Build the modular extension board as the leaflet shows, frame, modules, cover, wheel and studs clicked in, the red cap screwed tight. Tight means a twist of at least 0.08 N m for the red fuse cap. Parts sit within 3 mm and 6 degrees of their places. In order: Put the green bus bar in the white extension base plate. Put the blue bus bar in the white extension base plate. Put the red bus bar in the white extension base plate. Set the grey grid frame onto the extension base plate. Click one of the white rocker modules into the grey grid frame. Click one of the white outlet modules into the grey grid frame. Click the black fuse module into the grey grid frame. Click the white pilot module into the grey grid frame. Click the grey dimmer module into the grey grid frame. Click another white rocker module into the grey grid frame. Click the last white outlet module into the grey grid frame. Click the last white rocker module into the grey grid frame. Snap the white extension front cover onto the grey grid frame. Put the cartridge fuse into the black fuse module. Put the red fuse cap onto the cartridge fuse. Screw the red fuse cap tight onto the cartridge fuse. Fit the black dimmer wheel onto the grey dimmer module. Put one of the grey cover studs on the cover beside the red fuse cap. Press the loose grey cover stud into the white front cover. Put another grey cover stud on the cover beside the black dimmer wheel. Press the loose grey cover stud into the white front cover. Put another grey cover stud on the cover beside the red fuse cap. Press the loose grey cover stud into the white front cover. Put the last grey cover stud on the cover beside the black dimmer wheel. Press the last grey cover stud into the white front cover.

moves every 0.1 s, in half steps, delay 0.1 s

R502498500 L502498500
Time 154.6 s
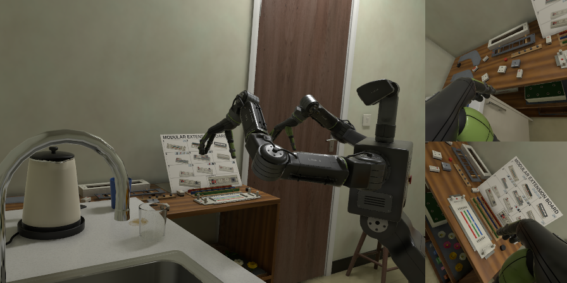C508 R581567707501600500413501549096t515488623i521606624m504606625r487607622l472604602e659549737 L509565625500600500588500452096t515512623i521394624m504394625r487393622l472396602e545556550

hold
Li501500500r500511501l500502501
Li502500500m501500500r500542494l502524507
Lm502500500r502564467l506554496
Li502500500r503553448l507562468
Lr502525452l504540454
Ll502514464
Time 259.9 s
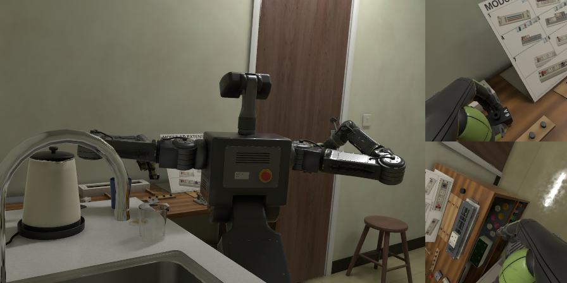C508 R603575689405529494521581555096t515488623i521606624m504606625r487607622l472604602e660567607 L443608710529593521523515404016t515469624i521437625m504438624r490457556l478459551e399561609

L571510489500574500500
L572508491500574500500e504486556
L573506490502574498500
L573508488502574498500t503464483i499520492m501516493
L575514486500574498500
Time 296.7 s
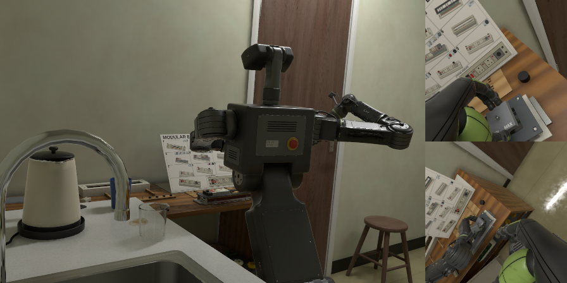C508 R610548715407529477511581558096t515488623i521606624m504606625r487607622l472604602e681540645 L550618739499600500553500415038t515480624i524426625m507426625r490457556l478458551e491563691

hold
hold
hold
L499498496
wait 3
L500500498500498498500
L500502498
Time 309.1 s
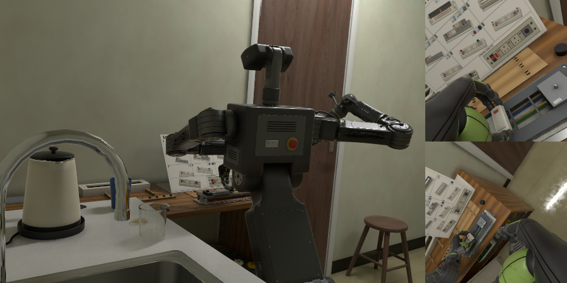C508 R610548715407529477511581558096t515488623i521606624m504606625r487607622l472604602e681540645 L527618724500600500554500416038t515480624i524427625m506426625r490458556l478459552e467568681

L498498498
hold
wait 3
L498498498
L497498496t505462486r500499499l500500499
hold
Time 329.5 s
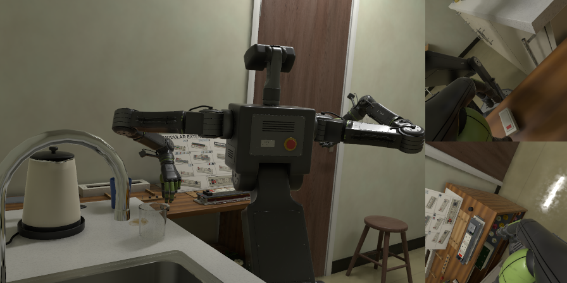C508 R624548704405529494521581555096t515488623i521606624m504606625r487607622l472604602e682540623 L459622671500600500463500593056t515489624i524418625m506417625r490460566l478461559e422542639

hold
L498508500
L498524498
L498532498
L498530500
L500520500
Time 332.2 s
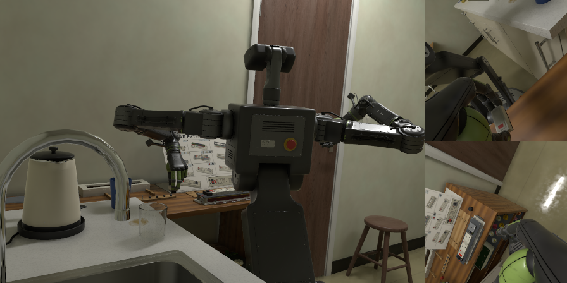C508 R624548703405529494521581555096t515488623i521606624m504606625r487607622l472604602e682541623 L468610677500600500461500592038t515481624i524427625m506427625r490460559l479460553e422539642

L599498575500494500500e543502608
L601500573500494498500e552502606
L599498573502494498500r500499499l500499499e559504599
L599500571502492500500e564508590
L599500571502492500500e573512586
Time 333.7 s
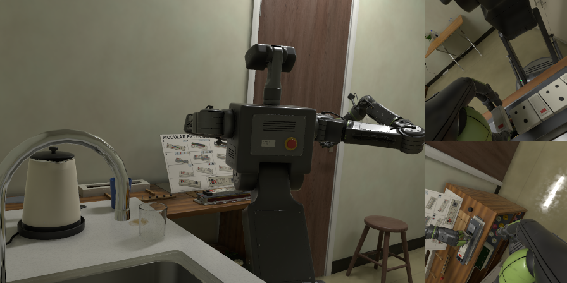C508 R625548704405529494521581555096t515488623i521606624m504606625r487607622l472604602e682541623 L542614733500600499446501584038t515481624i524427625m506427625r490458556l478458551e484547703

L496516499
L496502499
hold
L500498498502500500500
hold
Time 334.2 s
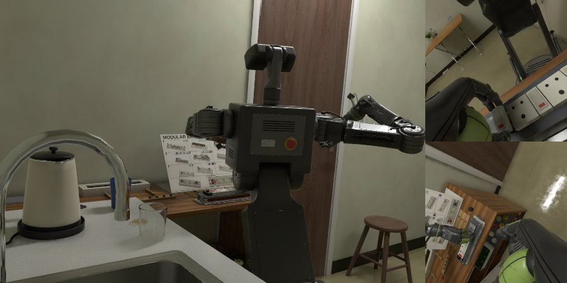C508 R624548704405529494521581555096t515488623i521606624m504606625r487607622l472604602e682540623 L542618734500600500446500584038t515481624i524427625m506427625r490458556l478458551e487550703

hold
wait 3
L497498496
hold
hold
hold
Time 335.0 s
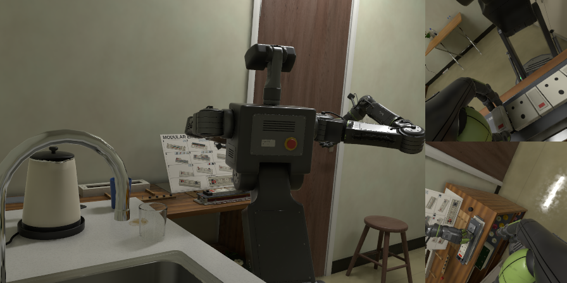C508 R624548704405529494521581555096t515488623i521606624m504606625r487607622l472604602e682541623 L542618734500600500446500584038t515481624i524427625m506427625r490458556l478458551e486550703

L499498496
L501502496500500502500
L499510496
L500516498
L498520498
L498520498
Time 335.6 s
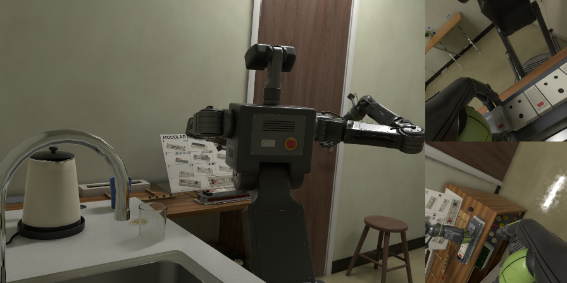C508 R624548704405529494521581555096t515488623i521606624m504606625r487607622l472604602e682541623 L542621733499600500446499584038t515481624i524427625m506427625r490458556l478458551e487551703

L497522496
L497526496
L498524498
L498518498500500500500
hold
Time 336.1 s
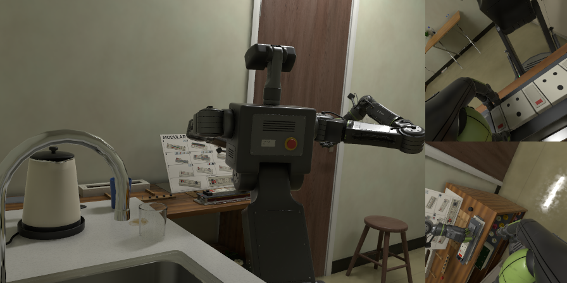C508 R624548703405529494521581555096t515488623i521606624m504606625r487607622l472604602e682540623 L542623733499600501446499584038t515481624i524427625m506427625r490458556l478458551e488553702

hold
L497508496t502470491i498515496m500514495
L497500496t501489498i499505499m500505499
L498498498t500501500i500499500m500499500
L498492498t500503500i500497500m500497500
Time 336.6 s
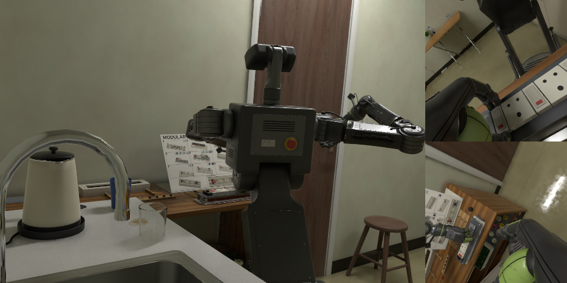C508 R624548704405529494521581555096t515488623i521606624m504606625r487607622l472604602e682541623 L542623733499600501446499584040t515482624i524427625m506427625r490458556l478458551e487553702

L495468497500496500500t500505500i500495500m500495500e488476502
L487446494500490500500t500516500i500483500m500483500r500500503l501502503
L459450485500466500500t500526499i500474500m500473500r500501504l500501503
L431468478500440500500t500524499i500478500m500475500r500502507l500501504
L412484474500428500500t500514499l500501502e364480446
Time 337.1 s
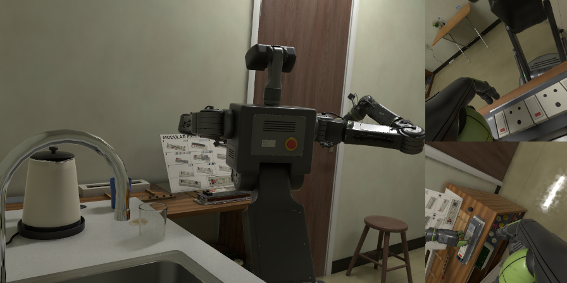C508 R625548704405529494521581555096t515488623i521606624m504606625r487607622l472604602e682541623 L537614732499600501432499573082t515502624i524404626m506405626r490458559l478459554e478548701

L410494474500426498500i500495499m500495500r500500504l501503504e371478432
L408498478500424498500r500500502l501502503
L407498481500424498500r500500502l501501504
L400498486500424500500r500500502l500500502
L395498491500426500500e419478405
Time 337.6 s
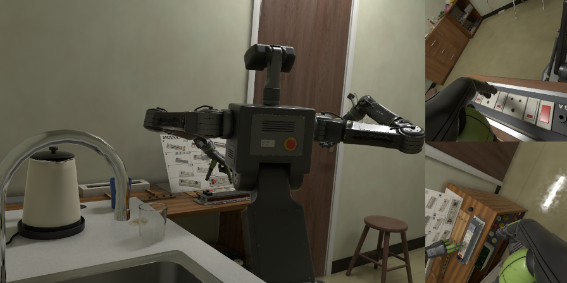C508 R624548704405529494521581555096t515488623i521606624m504606625r487607622l472604602e682541623 L512613726500600500401499511096t515511623i524396625m506395625r490460565l479462559e444543682

L389500494500426500500e431474405
L382498502500426500500e444478409
L377500505500424500500e453486409
L374498509500424500500e463488413
L374498511500426500500e474488426
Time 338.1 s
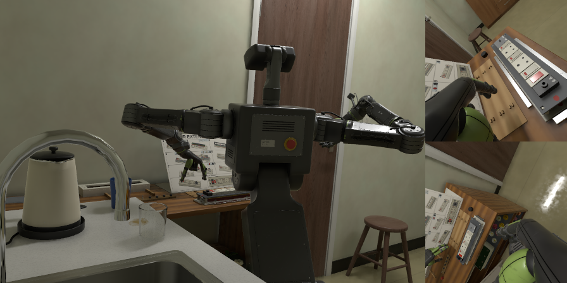C508 R624548704405529494521581555096t515488623i521606624m504606625r487607622l472604602e682541623 L481613726500600500417500444096t515511623i524396625m506395625r490459566l479462559e427538657

L372498512500426500500e482488438
L372498512500424500500
L372500512500424500500
L372500512500426502500
L370498514500424502500
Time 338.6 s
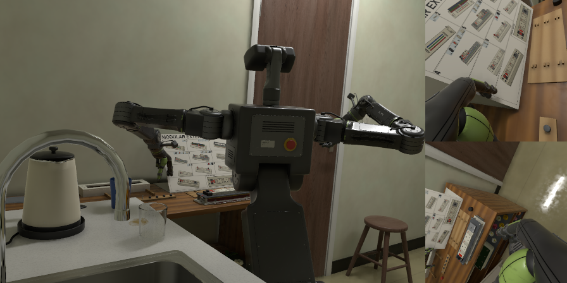C508 R624548704405529494521581555096t515488623i521606624m504606625r487607622l472604602e682541623 L447613728501600500472500404096t515511623i524396625m507396625r490459566l479462559e422536640

L372498514500424502500
L372500514500424502500e501496506
L375502515500426502500
L385506515500430502500
L422524508500452500500
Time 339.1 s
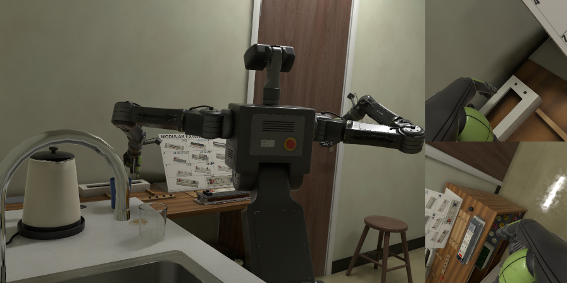C508 R624548704405529494521581555096t515488623i521606624m504606625r487607622l472604602e682541623 L413613732500600501539500408096t515511623i524396625m506396626r490459566l479462559e422536638

L462536505500476500500
L488528502
L498510500500498502500
hold
hold
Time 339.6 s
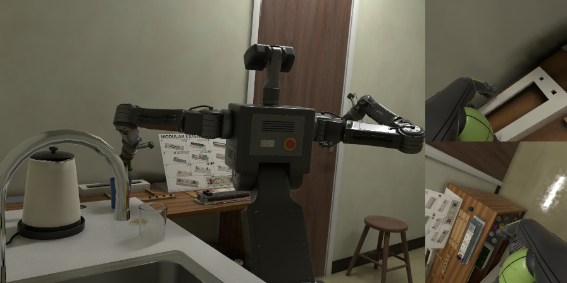C508 R624548704405529494521581555096t515488623i521606624m504606625r487607622l472604602e682541623 L405619732500600501555501416096t515511623i524396625m506396626r490459566l479462559e422538643

L502498500
hold
L502498502
L503498504
L502498502
hold
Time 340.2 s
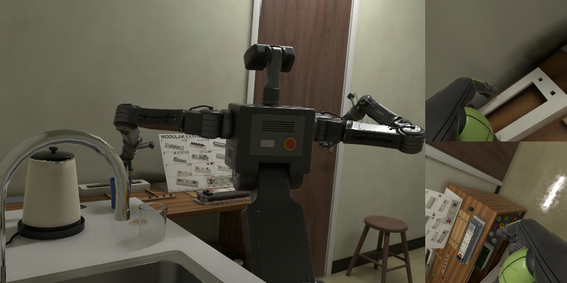C508 R624548704405529494521581555096t515488623i521606624m504606625r487607622l472604602e682541623 L405619733500600501554501416096t515511623i524396625m506396626r490459566l479462559e423538643

hold
hold
L483502495
L464506490
L450510485
L450512485
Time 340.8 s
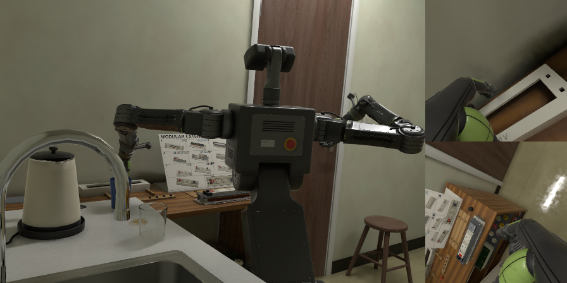C508 R624548704405529494521581555096t515488623i521606624m504606625r487607622l472604602e682541623 L400620731500600501554501416096t515511623i524396625m506396626r490459566l479462559e422538643

L461520487e501500506
L477526494e504504511
L489528498
L498526498
L502514500
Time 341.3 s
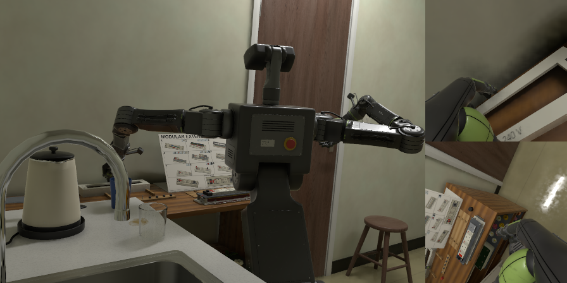C508 R624548704405529494521581555096t515488623i521606624m504606625r487607622l472604602e682541623 L393626729500600500554501416096t515511623i524396625m506396626r490459566l479462559e423540644

L502504500
hold
hold
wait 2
Lt500489501i500513501m500511500
hold
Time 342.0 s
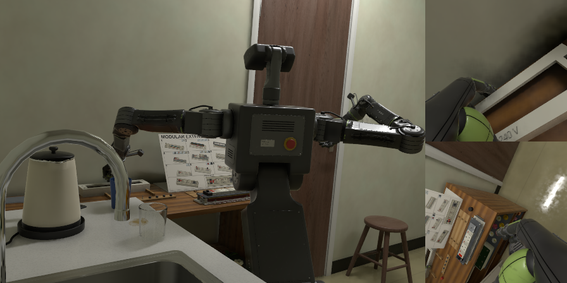C508 R624548704405529494521581555096t515488623i521606624m504606625r487607622l472604602e682541623 L393628729500600501554501416096t515511624i524396625m506396626r490459566l479462559e423541645

Lt500487500i500510500m500511499
Lt500499501i500498500m500499500
L500496500t500483502i499505501m500505500r500500499l500499499
Lt501468501i499515502m500514500r500500497l501499498
Lt502456497i499522501m499521498l501499497
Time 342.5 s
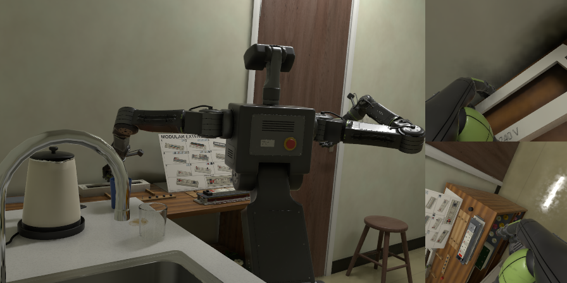C508 R624548704405529494521581555096t515488623i521606624m504606625r487607622l472604602e682541623 L393628729500600501554501416084t515502625i524403626m506403625r490459565l478461559e423541645

Lt502459497i499522501m499522498r500500497
L502484500i498523501m499522498r500500497l500500498
L502462500l500500498
L502434498m500522498r500500497l500500498
L503412495
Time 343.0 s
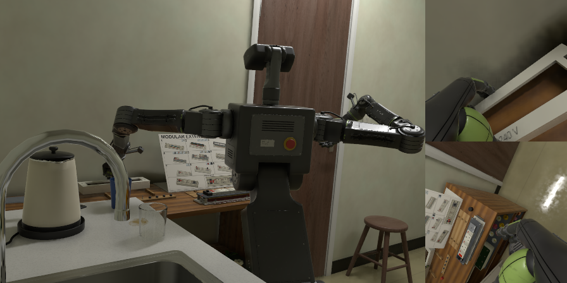C508 R624548704405529494521581555096t515488623i521606624m504606625r487607622l472604602e682541623 L393623729500600501554501416081t515501625i523404626m506404625r490459561l479460555e423540644

L516410477r499500497l500499498
L541426450
L564446427
L580458418i499523501r500499498l500499498
L594468426
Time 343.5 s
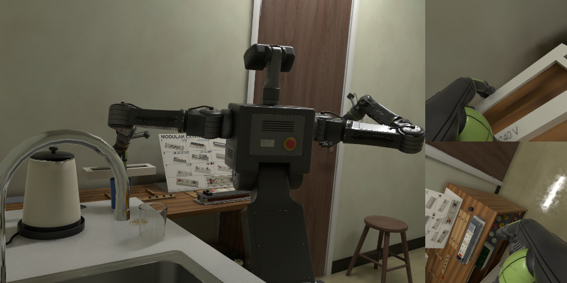C508 R624548704405529494521581555096t515488623i521606624m504606625r487607622l472604602e682541623 L403604718499600501555501416081t515501625i523404626m506404625r490459558l478459553e421536626

L605478440
L614486458
L620494478r500498499
L624502497
Re502500500 L624508511e493484572
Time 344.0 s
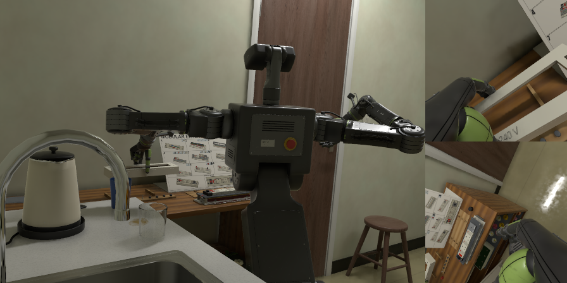C508 R624548703405529494521581555096t515488623i521606624m504606625r487607622l472604602e682541623 L432600706500600501555501416081t515501625i524404626m506404625r490458556l478459551e422538613

L624510520e498478598
L622508522e503476613
L622510520e513478626
L620508522
L622510522498502498500
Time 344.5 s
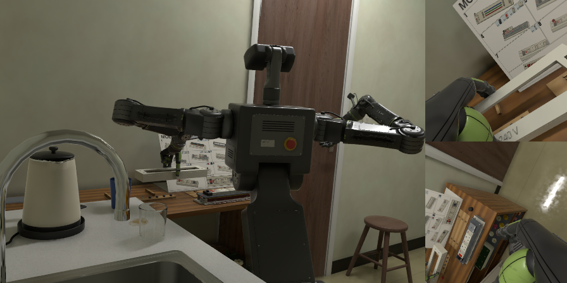C508 R624548704405529494521581555096t515488623i521606624m504606625r487607622l472604602e682541623 L465603712500600501554501416081t515501625i524404626m506404625r490457556l478459551e422533639

L622510522
L620508520e574502635
L620508520e582506625
L620508520e595514615
L620508520e605516603
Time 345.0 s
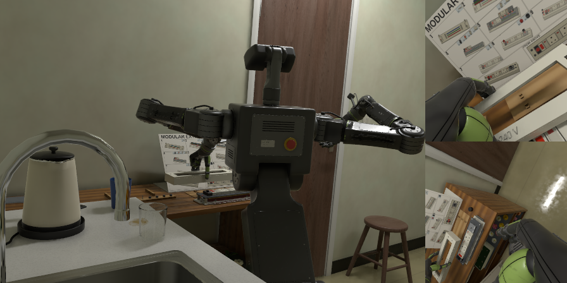C508 R624548704405529494521581555096t515488623i521606624m504606625r487607622l472604602e682541623 L497606718500600500554500416081t515501625i524404626m506404625r490457556l478459551e438533675

L618508521e606518588
L615508519e609522573
L594514513e593524552
L556526508e562524529
L523524502e527520511
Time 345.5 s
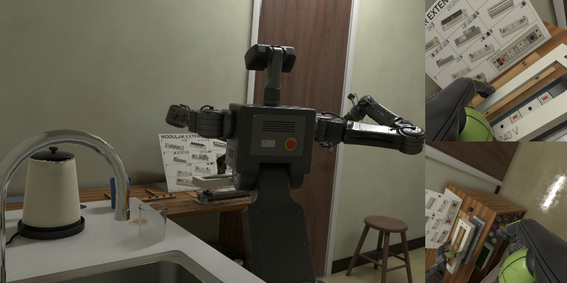C508 R625548704405529494521581555096t515488623i521606624m504606625r487607622l472604602e682541623 L526610723500600499554500416081t515501625i524404626m506404625r490457556l478459551e465539697

L504512499e513510504
Le504500501
hold
hold
hold
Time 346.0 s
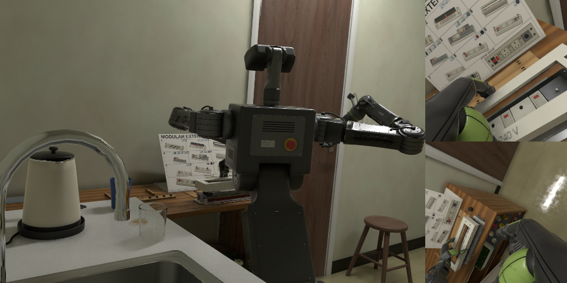C508 R624548704405529494521581555096t515488623i521606624m504606625r487607622l472604602e682541623 L528613724500600500554500416081t515501625i524404626m506404625r490457556l478459551e469541699

hold
hold
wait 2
L497498496
L495498497
hold
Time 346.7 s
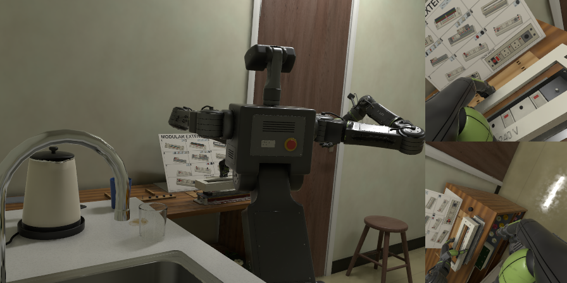C508 R624548704405529494521581555096t515488623i521606624m504606625r487607622l472604602e682541623 L528613723500600500554500416081t515501625i524404626m506404625r490457556l478459551e469541698

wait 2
L500498498
L502502500502498502500
L500514500
L498524498
L498530498
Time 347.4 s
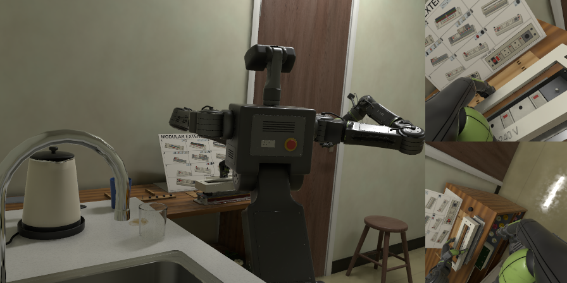C508 R624548704405529494521581555096t515488623i521606624m504606625r487607622l472604602e682541623 L528614724499600501554501416081t515501625i524404626m506404625r490457556l478459551e470543699

L500532498
L500534498
L498532498
L498532498
L498532498
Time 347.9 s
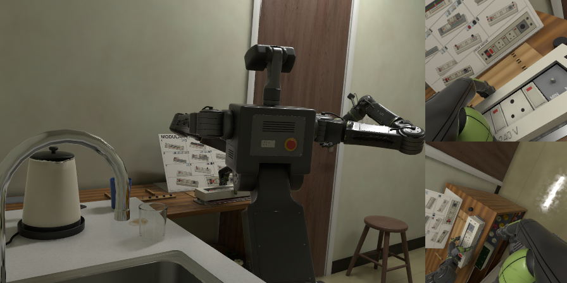C508 R624548704405529494521581555096t515488623i521606624m504606625r487607622l472604602e682541623 L528624724499600500554501416081t515501625i524404626m506404625r490457556l478459551e471549698

L500528498e508514501
L497530496e508512501
L497530496t502458496i499521501m500521498
hold
hold
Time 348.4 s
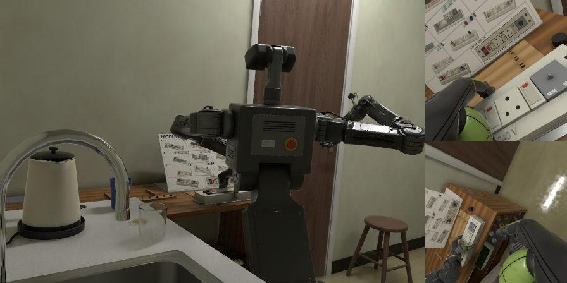C508 R624548703405529494521581555096t515488623i521606624m504606625r487607622l472604602e682541623 L528627724500600502555502416082t514501625i523405626m506404625r490457556l478459551e471551698

hold
R513504526493500497500
R524510542487500494500
R504516522478500492500
R473518487476500490500
R460514471482500493500
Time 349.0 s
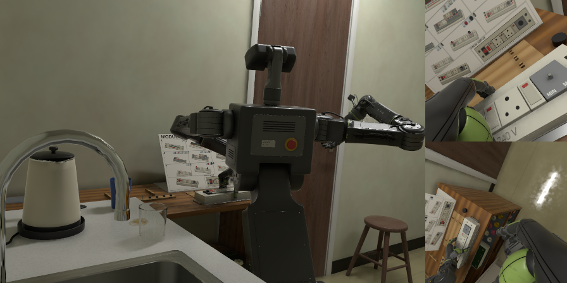C508 R627550707406531491524585547096t515488623i521606624m504606625r487607622l472604602e684538629 L528627724499600502555502416082t514501624i523405626m506405625r490457556l478459551e471551698

R467506474491500496500
R481502485496500499500
hold
hold
hold
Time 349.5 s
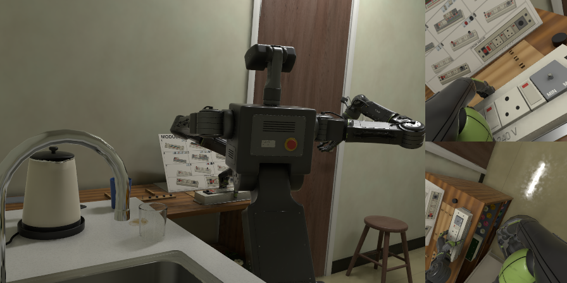C508 R621552701407534488527588540096t515488623i521606624m504606625r487607622l472604602e684537628 L528627724500600502555502416081t514501624i523405626m506405625r490457556l478459551e471551698

hold
hold
R495498505
R493496507
hold
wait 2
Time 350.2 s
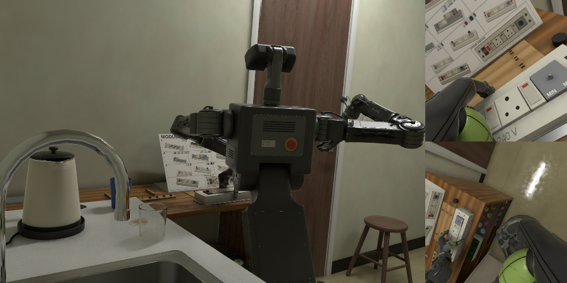C508 R621552702407534488527588540096t515488623i521606624m504606625r487607622l472604602e684537629 L528627724499600502555502416081t514501624i523405626m506405625r490457556l478459551e471551698

L497514496t502472500i500513501m500513500
L497502496t500493501i500503501m500503501
L497498496t500502500i500499500m500499500
L498492498t499504500i500497500m500497500
L497474496t500506500i500495500m500493500r500501501l500500501
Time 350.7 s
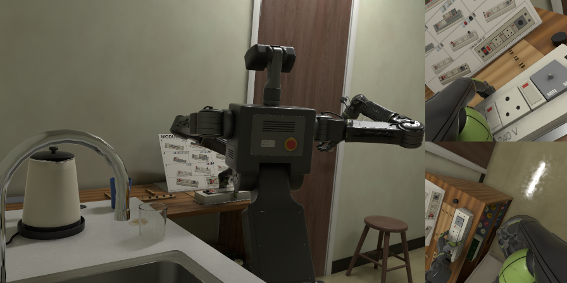C508 R621552703407534488527588539096t515488623i521606624m504606625r487607622l472604602e684537629 L528627724499600501555501416086t514504624i523403626m506403625r490457556l478459551e471550698

L497454496t500509498i500492499m500489500r500502504l500500503
L498452498m500492500l500501503e492470501
L500460498t501503499m500497500r500502506l501502506e498474502
L500476498r500500504l501501503e500484502
Lr500500503l500500503e500490502
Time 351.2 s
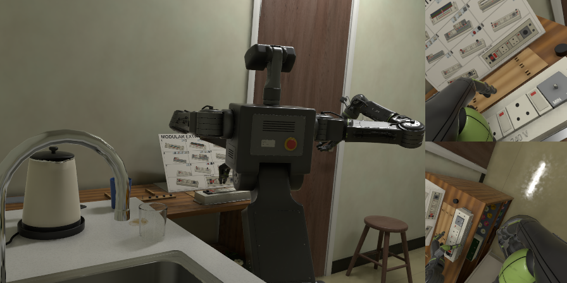C508 R621552703407534488527588540096t515488623i521606624m504606625r487607622l472604602e684536629 L528617724499600501554501416096t515512623i523395625m506393625r490459561l478460556e470545699

Lr500500502l500500502
Lr500500502
Lr500500502
Lr500500502l501500501
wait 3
Lm500502500
Li498499500m499519498
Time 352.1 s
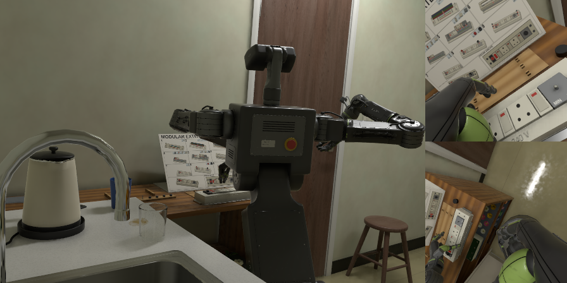C508 R621552703407534488527588539096t515488623i521606624m504606625r487607622l472604602e684537629 L528617724499600501555501416096t515512623i523395625m506393625r490459566l479460559e470544699

Li495499499m499548484
Li493499499m500558459
Li494500499m501541453
Lm501517466
Lm501503486
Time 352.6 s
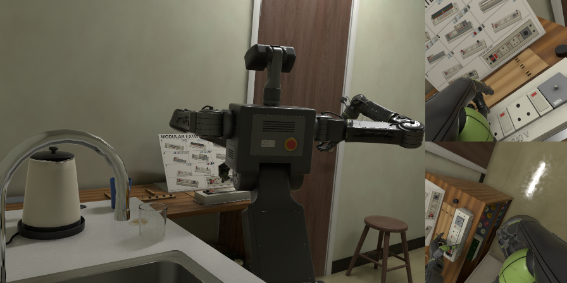C508 R621552703407534488527588539096t515488623i521606624m504606625r487607622l472604602e684537629 L528617724499600501555501416072t515512623i516395624m506455583r490459566l479460559e470544699

Lm500501495
hold
hold
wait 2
L474492493500496500500t500487502i500514502
L444486484500492500500t500484500i500519496
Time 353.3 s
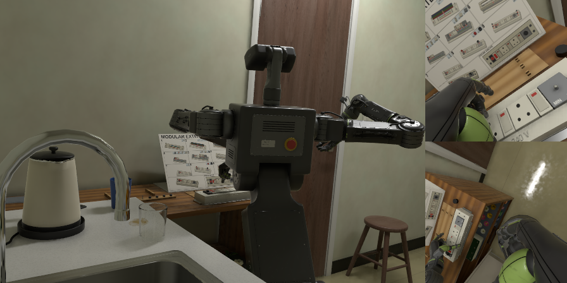C508 R621552703407534488527588539096t515488623i521606624m504606625r487607622l472604602e684537629 L527617724499600500555501416071t515512623i515395623m506456574r490459566l479460559e470544699

L410490476500488500500t500485498i500517494
L386498468500484500500t500490493i501515483e411488447
L376502466502480500500t501489486i501511487e404486434
L376502466502480500500t501490485i501510490e411486425
L378502466500482502500t501488488i501510497e413490415
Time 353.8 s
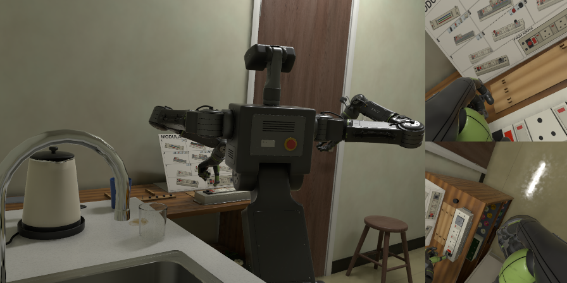C508 R621552703407534488527588540096t515488623i521606624m504606625r487607622l472604602e684537629 L500615716500600501566501425034t516489615i516423609m506456574r490459566l479460559e450541687

L376502466500482502500t501488495i501511500e415488402
L376502466500480502500t501490498i501505500e423490394
L375502464500480502500t501491499i501504500e432488388
R498498498 L373502465500482502500t500499499i501504498m500500499e445490382
L376504466500482502500t500502500i500502500m500500501e456506374
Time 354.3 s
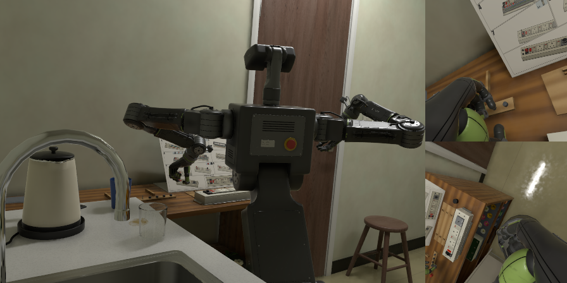C508 R621552703407534488527588539096t515488623i521606624m504606625r487607622l472604602e684537629 L467616707498600501578502437013t517473606i518433608m506456574r490459566l479460559e428538660

L376502468500480502500t500500501
L376506466500480502500t500497500m500500501
L384514469502482502500
L401528474502486502500t500493497i501508497m500500498r500500499l500500499
L438540485500490500500t500499500i499500500m500500499r500500501l500501500
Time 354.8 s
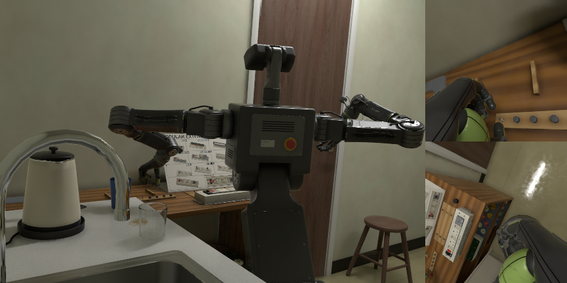C508 R621552702407534488527588540096t515488623i521606624m504606625r487607622l472604602e684536629 L435619698497600502587503451011t517472606i518435608m506457575r490459566l479460559e421539629

L477544494500496500500i500499501
L498530500m500500501
hold
hold
hold
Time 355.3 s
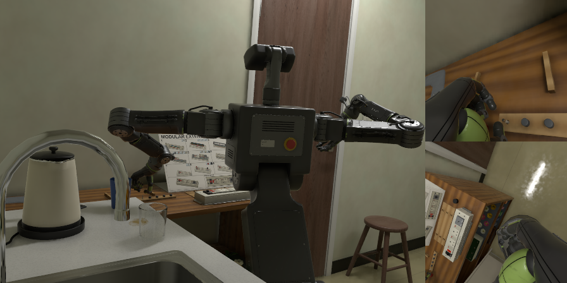C508 R621552703407534488527588540096t515488623i521606624m504606625r487607622l472604602e684536629 L430627696497600502589503454010t517471606i518435608m506457574r490459566l479461559e421541627

hold
hold
L501500504
hold
hold
hold
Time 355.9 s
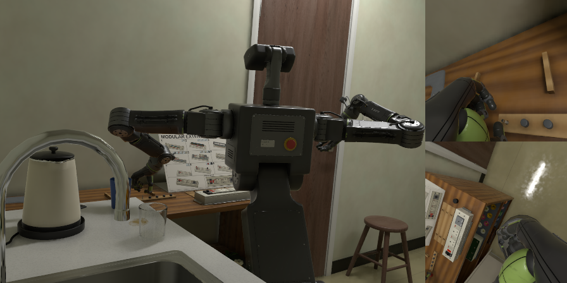C508 R621552702407534488527588540096t515488623i521606624m504606625r487607622l472604602e684536629 L430627697497600502589503454010t517471606i518435608m506457574r490459566l479461559e421541627

L500516500
L500530500
L500524500
L500508500
hold
